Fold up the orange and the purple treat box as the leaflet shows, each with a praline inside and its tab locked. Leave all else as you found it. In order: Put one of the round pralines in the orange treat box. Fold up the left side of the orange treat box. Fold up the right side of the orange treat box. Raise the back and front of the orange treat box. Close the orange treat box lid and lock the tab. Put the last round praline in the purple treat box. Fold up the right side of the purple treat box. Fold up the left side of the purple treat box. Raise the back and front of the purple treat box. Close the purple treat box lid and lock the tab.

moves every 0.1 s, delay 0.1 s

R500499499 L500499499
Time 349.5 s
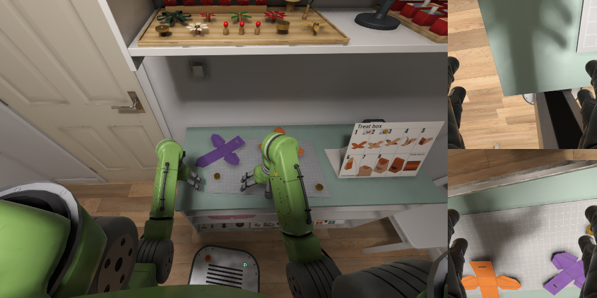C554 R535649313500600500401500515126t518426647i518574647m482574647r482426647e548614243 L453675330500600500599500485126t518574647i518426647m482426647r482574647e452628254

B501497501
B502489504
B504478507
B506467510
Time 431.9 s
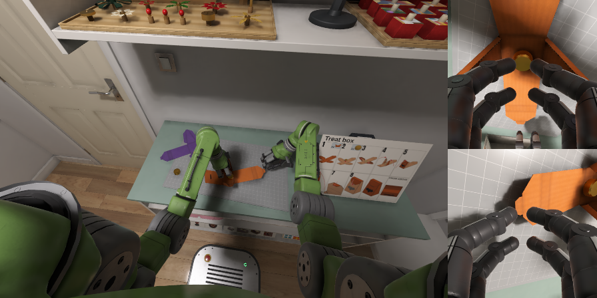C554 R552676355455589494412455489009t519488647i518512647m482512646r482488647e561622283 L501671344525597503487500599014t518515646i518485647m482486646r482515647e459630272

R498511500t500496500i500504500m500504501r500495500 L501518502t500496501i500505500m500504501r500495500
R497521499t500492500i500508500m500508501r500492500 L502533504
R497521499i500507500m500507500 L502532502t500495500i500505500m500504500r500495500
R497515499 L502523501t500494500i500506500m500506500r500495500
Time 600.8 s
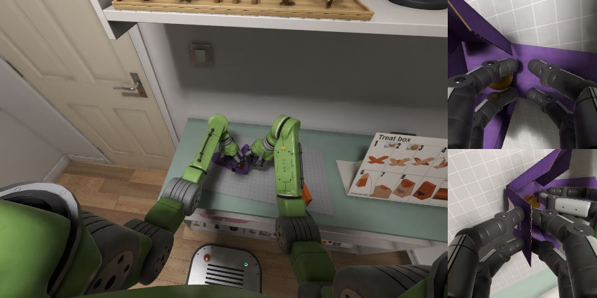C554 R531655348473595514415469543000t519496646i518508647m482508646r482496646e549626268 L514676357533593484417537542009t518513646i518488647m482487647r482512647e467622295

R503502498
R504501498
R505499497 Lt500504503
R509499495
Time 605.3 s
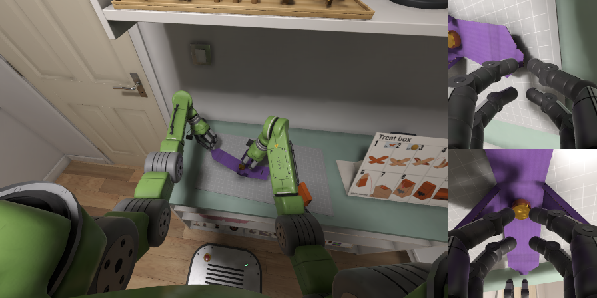C554 R527659349477597512455500411013t519485646i518515646m482515646r482485647e547618267 L482665377541589480421546540009t519512647i518488646m482488647r482512647e454610313

R497533498 L503521498t500508500i500492500m500492500r500508500
R497532499t500504500r500505500 L504521498r500507500
R498522500t500504500i500495500m500496500r500506500 L503514498
R499515499t500504500i500495500m500496500r500506500 L502510498
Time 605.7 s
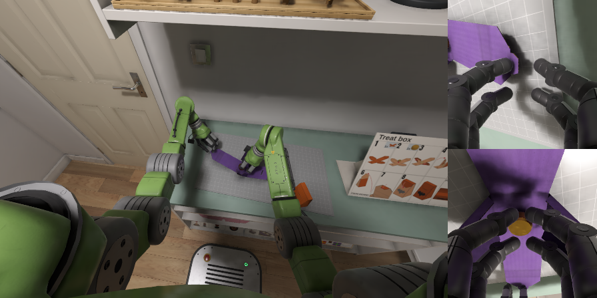C554 R526671349477597511455500411005t519490646i518510646m482511646r482490647e547622266 L483672377541589479421546540023t519520647i518481646m482481647r482519647e454612313

R499509499t500504500i500495500m500496500 L502507498
R500505499t500504500i500496500m500496500 L504503496
R500503498m500495500 L507500495
Rt500503498i500494497m500495498r500505498 L508500495
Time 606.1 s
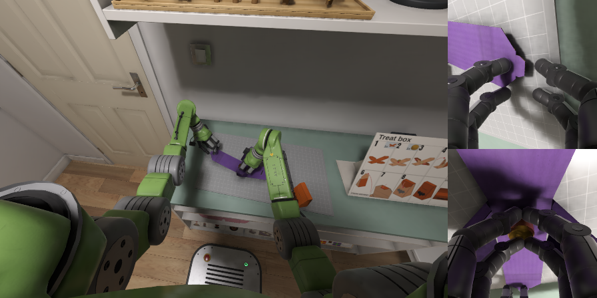C554 R525674350477597512455500411000t519493647i518507647m482508647r482495647e547624266 L484675376541589480421546541024t519520647i518480647m482480647r482520647e455614312

Rt500504498i500493497m500494498r500507498 L507500496500500501500
Ri500493497r500507497 L505500497503500507500
L504501497507500513500
L504502497508500516500
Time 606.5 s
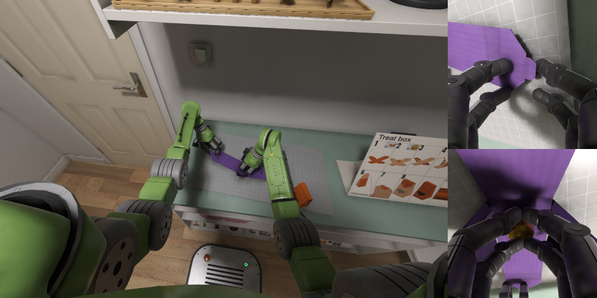C554 R525674350477596512455500411000t519493646i518506647m482507647r482495647e547624266 L487675375534592482418538542024t519520647i518480647m482480647r482520647e457615310

Rm500495498 L503502498508500517500
Rr500505498 L502503498508500516500
L502503498508500515500t500500499
Rm500496498 L502503498507500513500m500501499
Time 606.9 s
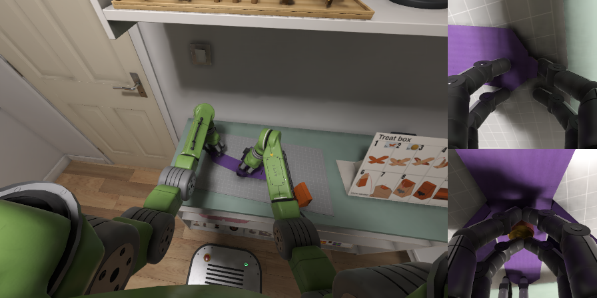C554 R525674350477596512455500411000t519494646i518506647m482507646r482495646e547624266 L487677375511599494412513545023t519519647i518480647m482479647r482520647e463619304

L501503499505500510500
Rt500503499 L500502499503500506500
hold
Ri500495497r500504498 Lt500498499i500503499m500503499r500496498
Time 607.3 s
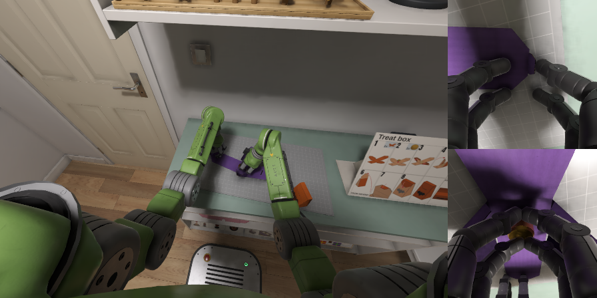C554 R525674350477596512455500411000t519493647i518506647m482508646r482495646e547624266 L487677375499600501411498545025t519520646i518480646m482480646r482520647e466621301

Ri500495498 Lt500495499i500508498m500508498r500491497
Rt500503498m500496498 Lt500492497i500513496m500513496r500487495
Ri500495498
L501500499501500502500t500488495i500517493m500516493r500484493
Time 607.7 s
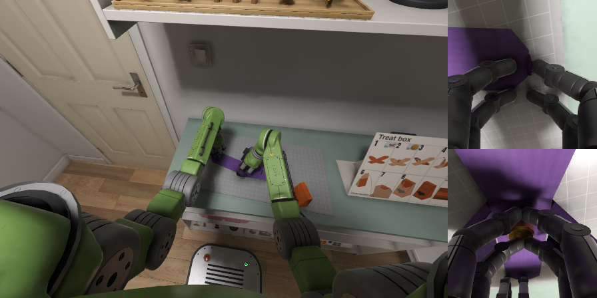C554 R525674350477596512455500411000t519493646i518506647m482508646r482495646e547624266 L487678375499600501411498545011t519515644i518488644m482489644r482510643e466621300

Rm500496499 L503499498502500504500t500482492i500524487m500523487r500477488
Rr500503499 L505498497503500505500t500484492i500521487m500522487r500478487
L505498497503500506500t500481491i500521488m500525485r500476486
Rm500497499 L505499497503500506500i500520489m500525486
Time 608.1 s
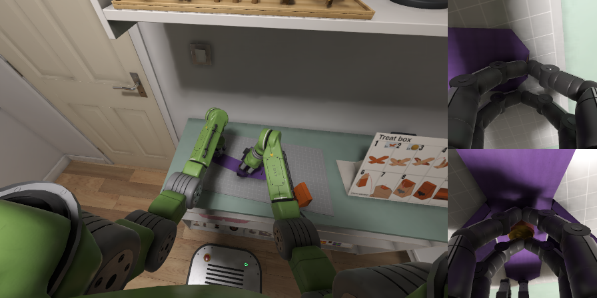C554 R525674350477597512455500411000t519493646i518506647m482508646r482496646e547624266 L488677375493600504411491545000t519510642i518498640m482494641r482504641e468622299

L505500497503500505500
Rt500502499 L504500497t500481490i500521487m500526485r500475486
L504500497499500499500t500480490i500522486m500526484r500474485
L503500498498500496500
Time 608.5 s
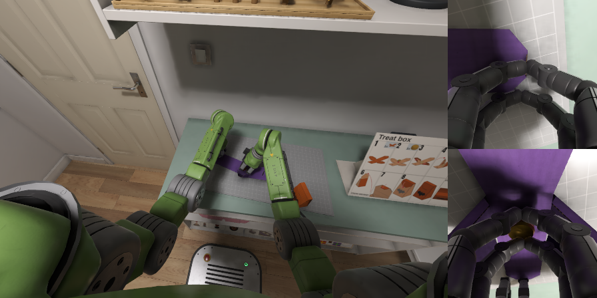C554 R525674350477597512455500411000t519493646i518506647m482508646r482496646e547624266 L489677374487599507412485545000t519509643i518498641m482495642r482504642e470623298

Ri500496498r500502499 L502500499498500495500
L501499499498500496500
Rm500498499
hold
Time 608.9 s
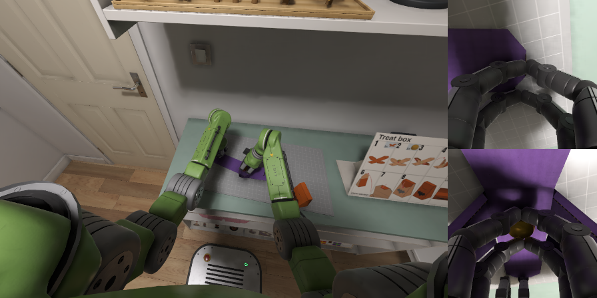C554 R525674350477597512455500411000t519493646i518505646m482508646r482495646e547624266 L490678374492600504411491546000t519508644i518498641m482494643r482504642e469622298

hold
Rr500502499
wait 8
Lt500480488m500527483
hold
hold
hold
Rr500502499
hold
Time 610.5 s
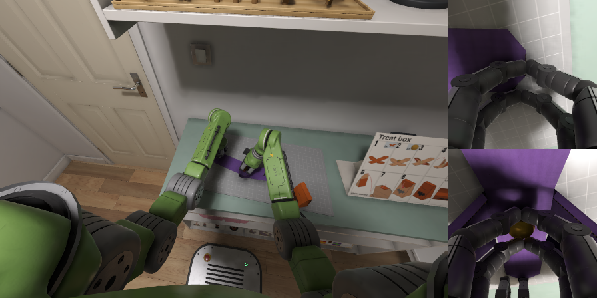C554 R525674350477597512455500411000t519493646i518506646m482508645r482495645e547624266 L490678374492600504411491546000t519508644i518498641m482494643r482504642e469622298

hold
hold
Ri500497498 Li500522487
hold
hold
Rm500499499
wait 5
